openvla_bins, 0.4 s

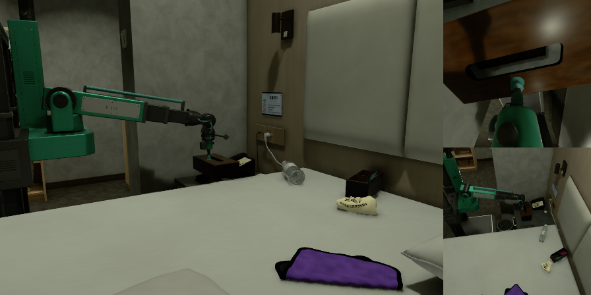R -62 59 1676, 3 98 19, 48 15 -87, 0. Camera 1007, -1 -98 -18

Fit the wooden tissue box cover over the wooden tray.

126 152 152 128 128 128 0
